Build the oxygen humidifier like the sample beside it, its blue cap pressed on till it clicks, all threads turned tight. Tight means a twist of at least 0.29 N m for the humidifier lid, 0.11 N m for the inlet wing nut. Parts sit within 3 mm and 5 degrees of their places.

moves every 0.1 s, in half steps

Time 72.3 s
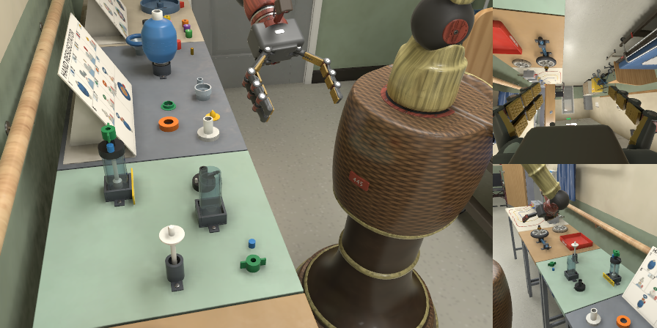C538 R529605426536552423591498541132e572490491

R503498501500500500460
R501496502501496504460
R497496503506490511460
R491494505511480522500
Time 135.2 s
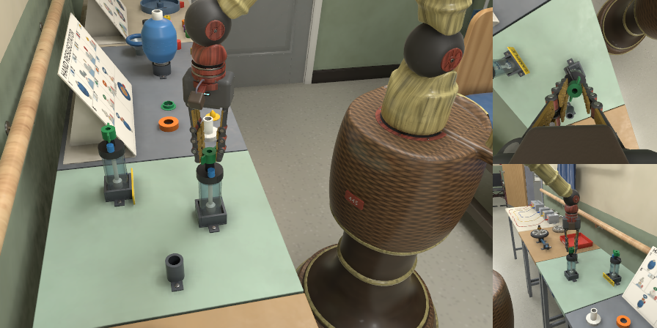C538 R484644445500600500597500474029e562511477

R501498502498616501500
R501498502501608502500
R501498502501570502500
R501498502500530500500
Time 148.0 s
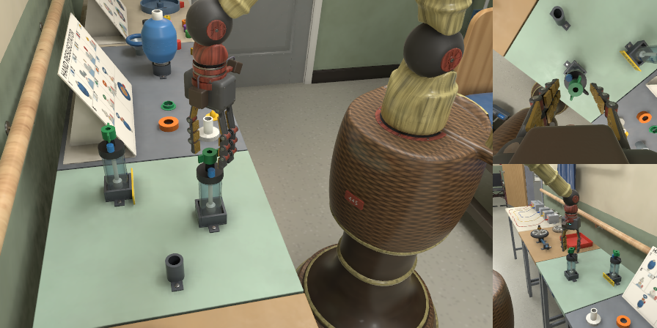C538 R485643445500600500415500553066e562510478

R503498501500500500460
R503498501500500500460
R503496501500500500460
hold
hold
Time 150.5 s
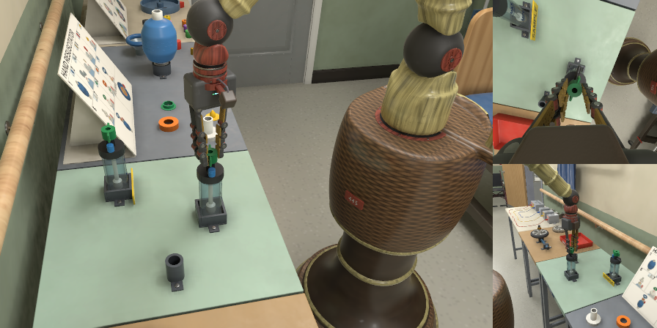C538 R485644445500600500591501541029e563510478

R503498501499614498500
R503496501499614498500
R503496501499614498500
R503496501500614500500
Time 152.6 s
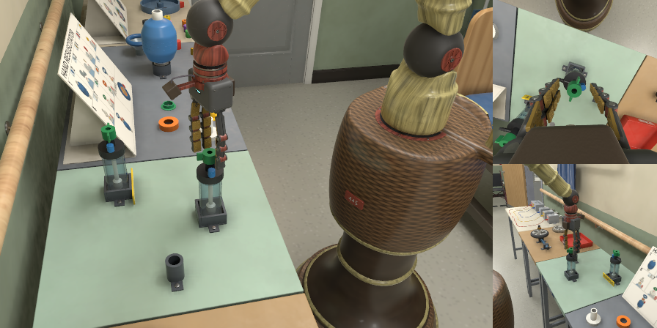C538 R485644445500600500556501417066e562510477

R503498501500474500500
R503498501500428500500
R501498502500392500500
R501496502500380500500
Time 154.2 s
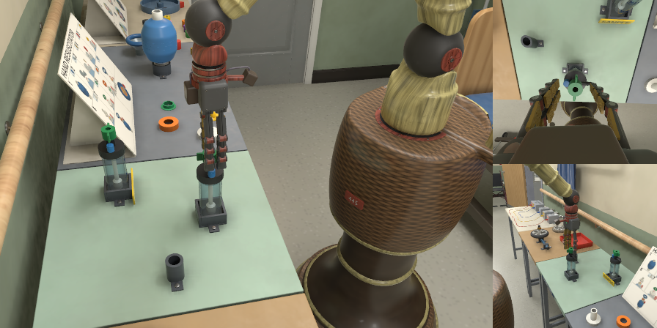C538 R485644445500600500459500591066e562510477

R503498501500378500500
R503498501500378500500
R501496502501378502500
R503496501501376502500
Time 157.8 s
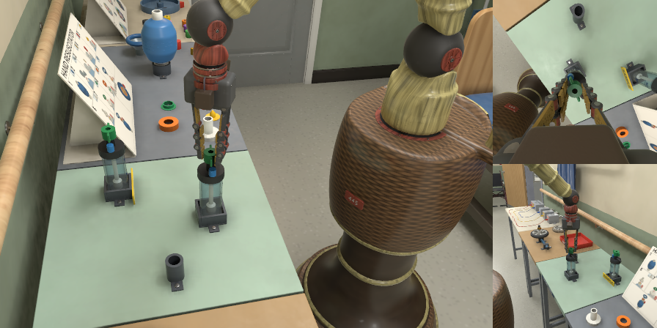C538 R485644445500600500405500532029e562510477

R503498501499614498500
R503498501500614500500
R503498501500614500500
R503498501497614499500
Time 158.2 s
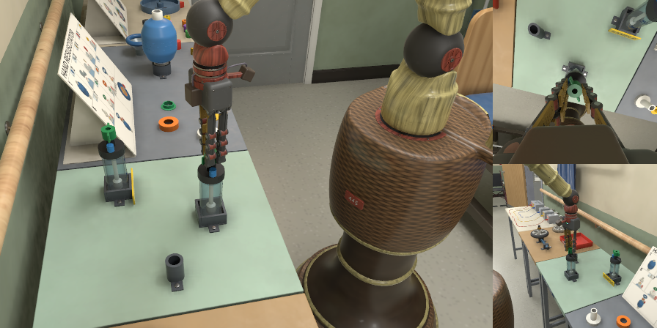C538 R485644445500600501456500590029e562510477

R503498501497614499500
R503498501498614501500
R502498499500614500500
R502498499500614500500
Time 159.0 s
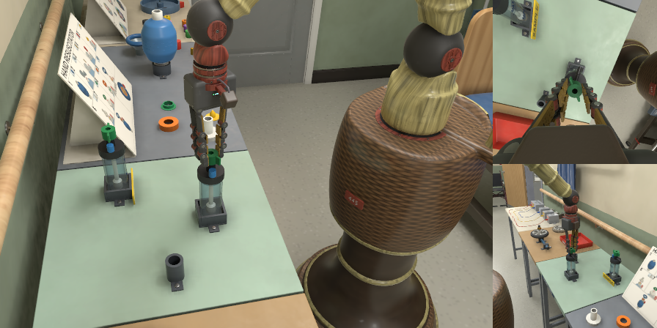C538 R485644445500600500590500544029e562510477

R503498501499594498500
R503498501499574498500
R503498501500554500500
R503498501500542500500
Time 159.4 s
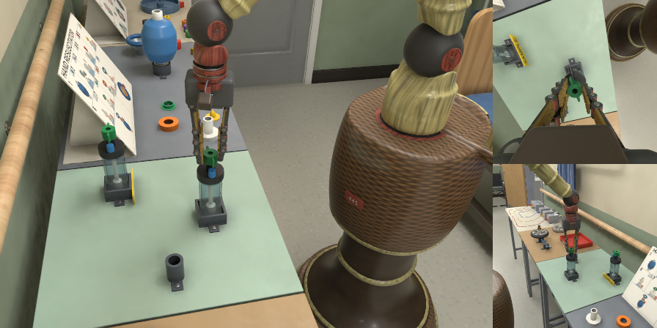C538 R485644445500600500600500497029e562510477

R503498501500532500500
R503498501500528500500
R503498501500522500500
R502498499500518500500
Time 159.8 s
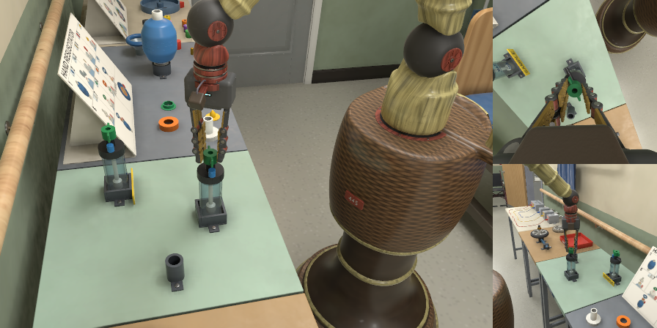C538 R485644445500600500598500481029e562510477

hold
R501498502500506500500
hold
hold
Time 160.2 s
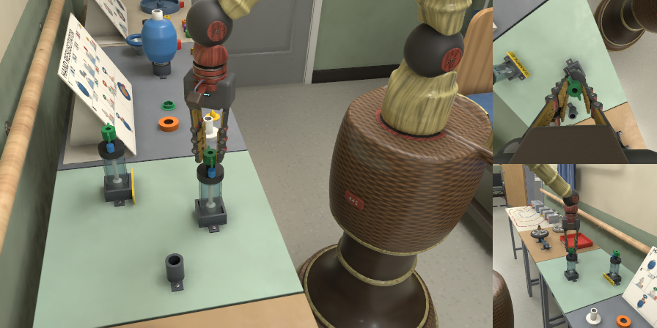C538 R485644445500600500597500477029e562510477

R503498501
R503498501500502500510
hold
hold
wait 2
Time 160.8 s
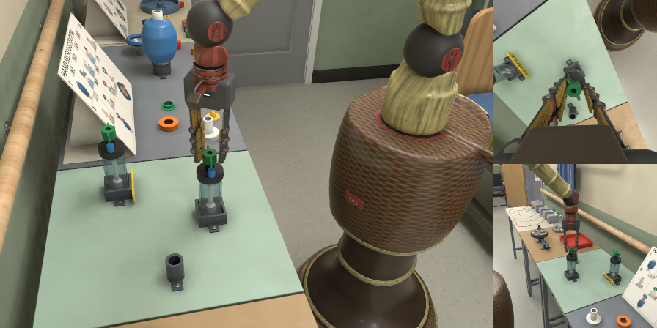C538 R485644445500600500597500477039e562510477

hold
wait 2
R503484501500500500540
R503468501498498501540
R503442501499492503540
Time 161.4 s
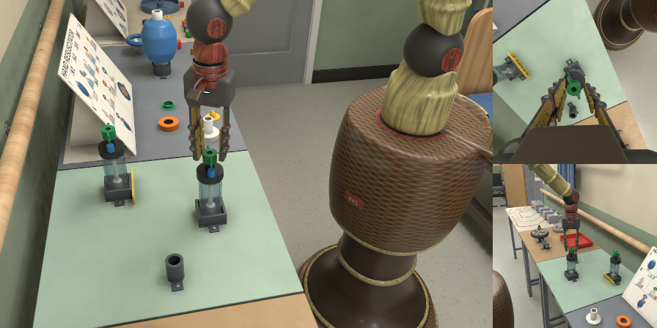C538 R485641445500600500597500477039e564509478

R508428504498482507540
R515428506498466513540
R522440510495452518539
R529452512498444520500
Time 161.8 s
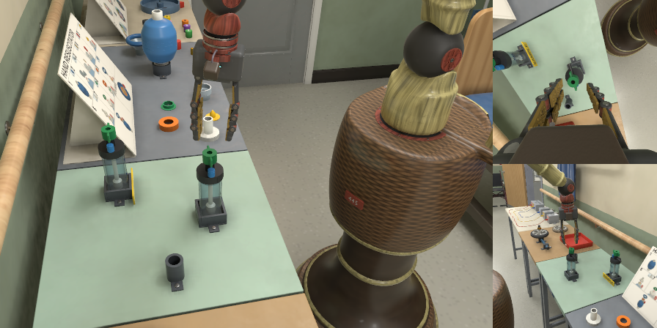C538 R487629446492600497600508498056e575503483

R532458513499442521500
R534464514500444521500
R537468515502448520500
R539472517504458518500
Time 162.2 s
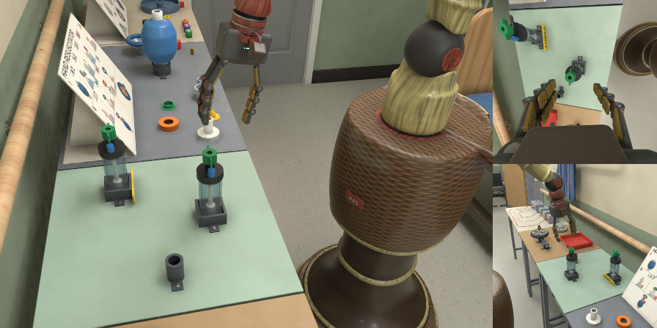C538 R494621448479597491591522536080e591499489

R537476517503468516500
R532482515503480510500
R523486512501490504500
R513490506
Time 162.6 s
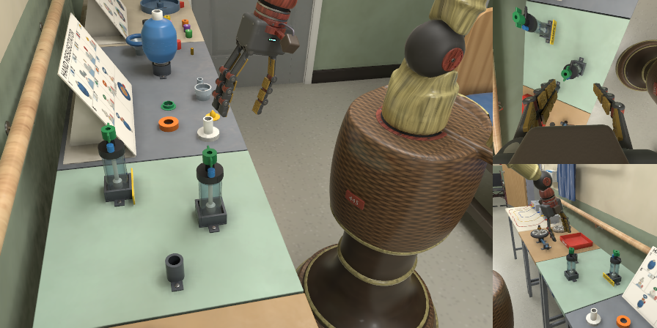C538 R500618451473596489581529550080e602498493

hold
hold
hold
hold
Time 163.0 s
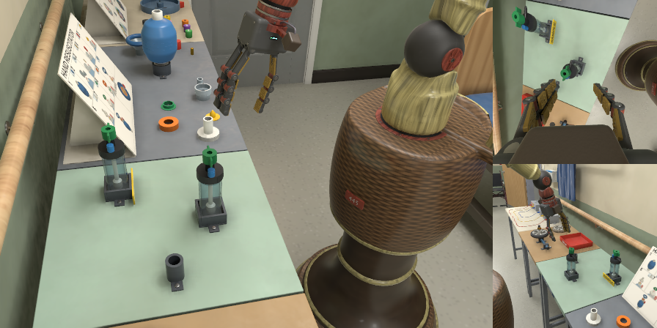C538 R500618451474596489582528550080e602498494

hold
hold
hold
hold
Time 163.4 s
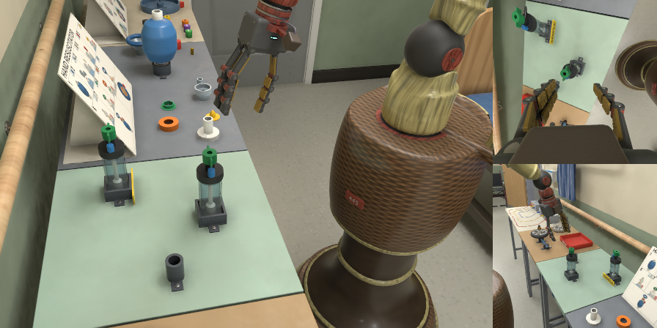C538 R500618451474596489582528550080e602498494

hold
hold
hold
hold
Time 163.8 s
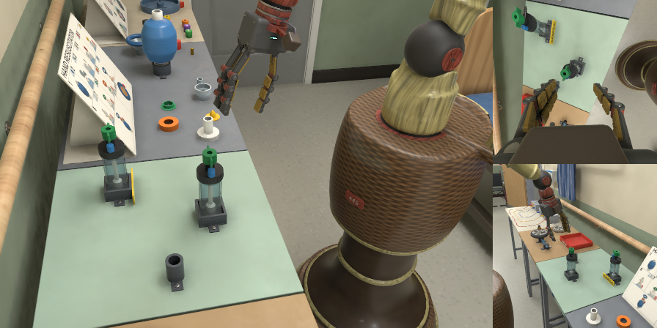C538 R500618451474596489582528550080e602498494

done
